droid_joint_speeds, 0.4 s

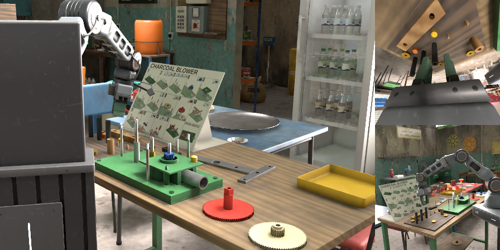R joints 30 41 80 11 67 52, 521 -232 123, -2 21 -98, -100 -6 1, 29. Torso joints 474. Base. Camera -1087 -108 474, 95 -22 -24, -22 -97 1

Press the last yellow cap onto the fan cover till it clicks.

[-0.01, 0.04, -0.01, 0.00, -0.03, 0.00, 0.69, 0.000, 0.000, 0.000, 0.000]
